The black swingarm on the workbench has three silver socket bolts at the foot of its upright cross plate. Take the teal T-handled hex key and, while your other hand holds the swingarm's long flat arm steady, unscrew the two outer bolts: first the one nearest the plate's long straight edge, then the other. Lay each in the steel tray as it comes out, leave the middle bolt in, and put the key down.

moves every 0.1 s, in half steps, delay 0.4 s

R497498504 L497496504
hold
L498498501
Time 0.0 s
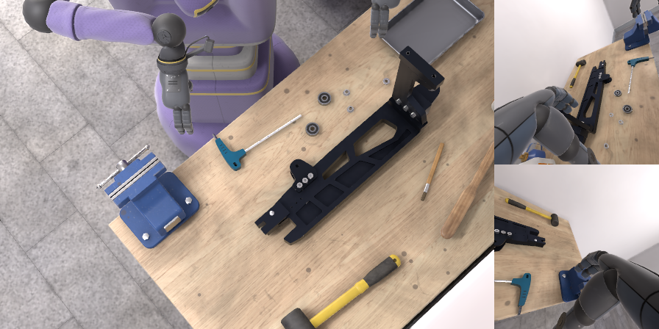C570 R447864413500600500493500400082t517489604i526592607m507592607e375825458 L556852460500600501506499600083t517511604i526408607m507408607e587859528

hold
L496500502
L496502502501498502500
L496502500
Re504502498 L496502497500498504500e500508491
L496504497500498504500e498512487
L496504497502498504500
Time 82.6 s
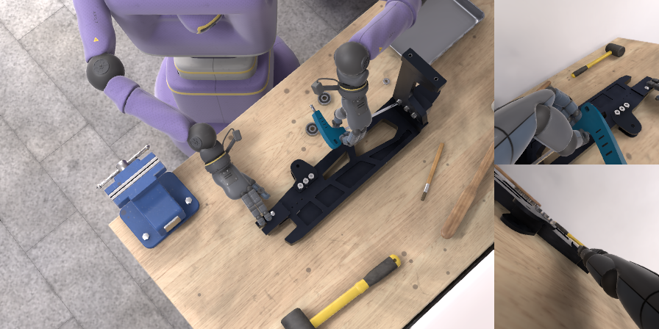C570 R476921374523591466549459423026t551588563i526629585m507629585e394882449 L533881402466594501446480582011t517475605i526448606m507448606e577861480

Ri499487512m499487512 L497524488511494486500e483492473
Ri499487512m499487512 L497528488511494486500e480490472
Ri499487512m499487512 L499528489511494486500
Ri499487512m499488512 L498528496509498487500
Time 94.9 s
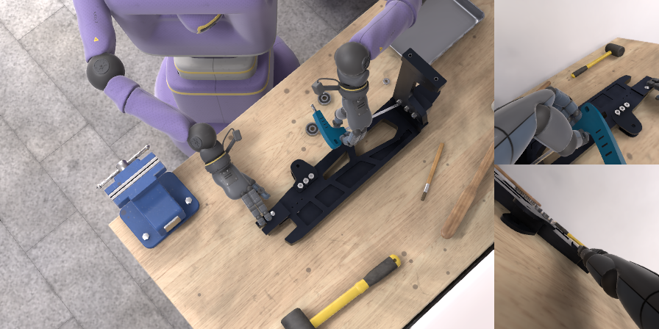C570 R476921374523591466549459423026t551588563i526630585m507630585e394882449 L533881402466594501447480582011t517475605i526448606m507448606e577861480

Ri499487512m499488512 L495526489511494486500
Ri499487512m499487512 L497528488513494485500
Ri499487513m499487513 L499528489513494485500
Ri499487513m499487513 L496526497508498485500
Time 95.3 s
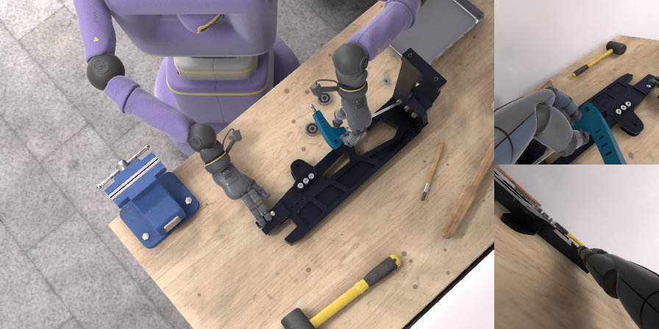C570 R476921374523591466549459423026t551588563i526629585m507629585e394882449 L533882401470595503445480581011t517475605i526448606m507448606e575861477

Ri499487513m499487513 L492522506505504487500
Ri499487513m499487513 L493514508503506492500
Ri499487512m499487512
Ri499487512m499487512
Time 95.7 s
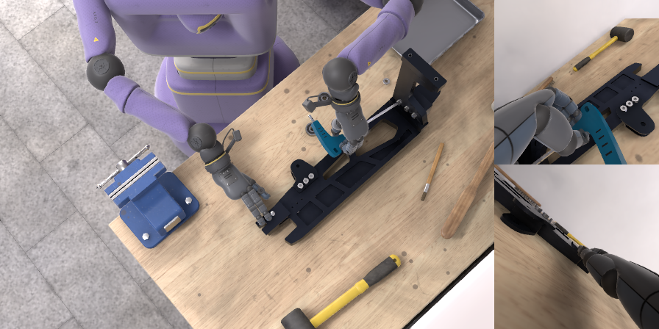C570 R476921374523591466549459423026t551588563i526630585m507630585e394882449 L532889399481598511440480577011t517475605i526448606m507448606e571861472

Ri499487512m499487512
Ri499487512m499488512
Ri499487512m499488512 L498498501
Ri499487512m499488512 L495498498
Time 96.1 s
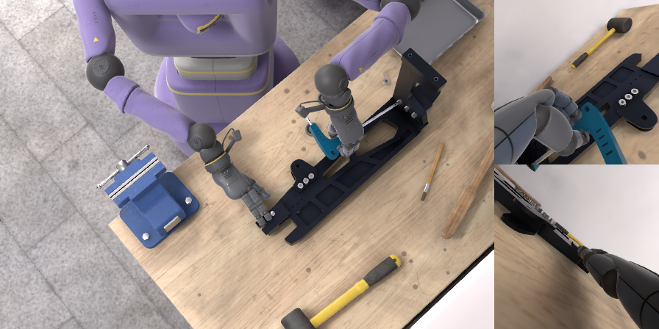C570 R476921374523591466549459423026t551588563i526630585m507630585e394882449 L531891399485598513441481578011t518475605i526448606m507448606e571861471

Ri499488512m499488512 L487496495
Ri499488512m499488512 L480494496498504501500
Ri499488513m499488512 L474492501497510504500
Ri499487513m499487513 L471490509496514506500
Ri499487513m499487513 L473490513496514506500
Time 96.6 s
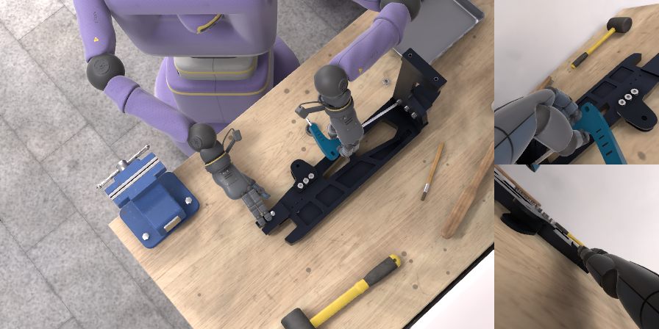C570 R476921374523591466549459423026t551588563i526630585m507630585e394882449 L530891399485598513441481578011t517475605i526448606m507448606e570861470

Ri499488512m499488512 L481492511498512505500
Ri499488512m499488512 L488496508
Ri499488512m499488512
Ri499488512m499488512
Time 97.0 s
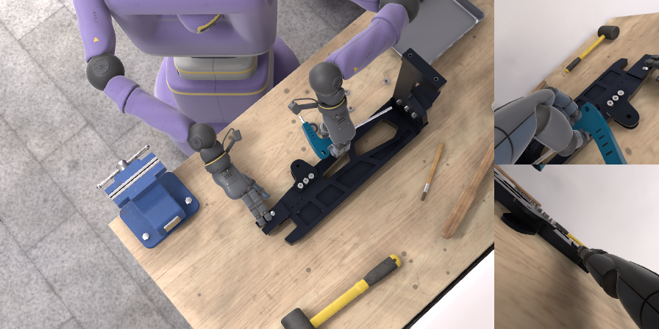C570 R476921374523591466549459423026t551588563i526630585m507630585e394882449 L525890400483598512448481584011t517475605i526448606m507448606e570861470

Ri499488512m499488512
Ri499488512m499488511 L500496500498500501500
Ri499488511m499488511 L513484500494496507500
Ri499488512m499488511 L532468502490492516500
Ri499487512m499487512 L541462503488488521500e525494539
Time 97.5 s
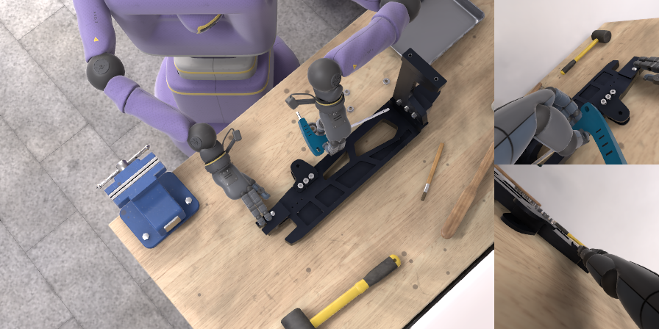C570 R476921374523591466549459423026t551588563i526630585m507630585e394882449 L524890401482598512451480585011t517475605i526448606m507448606e571861471

Ri499487512m499487512 L537464504488490521500e522496536
Ri499487512m499487512 L524476504493494512500
Ri499487513m499487513 L511490504
Ri499488512m499488512
